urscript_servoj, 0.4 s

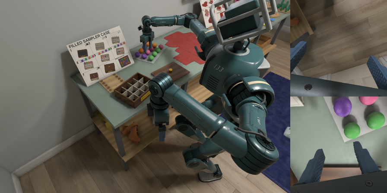R joints 109 86 -105 91 -89 94 48, 390 -531 130, -1 -1 -100, -68 -73 2, 53. L joints 125 58 -102 106 -67 101 -131, 408 274 268, 0 0 -100, 0 100 0, 110. Torso joints 264. Base. Camera 473 682 842, -2 -70 -71, -100 7 -4
servoj([1.9032, 1.4938, -1.8399, 1.5883, -1.5532, 1.6455, 0.8428]) # right
rq_move(132) # right
servoj([2.1780, 1.0117, -1.7889, 1.8534, -1.1757, 1.7687, -2.2940]) # left
rq_move(0) # left
set_torso([0.264])
set_base([0.000, 0.000, 0.0000])

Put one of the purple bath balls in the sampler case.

servoj([1.8594, 1.4016, -1.9730, 1.3156, -1.5132, 1.4727, 0.6529]) # right
servoj([2.1771, 1.0125, -1.7896, 1.8546, -1.1765, 1.7677, -2.2939]) # left
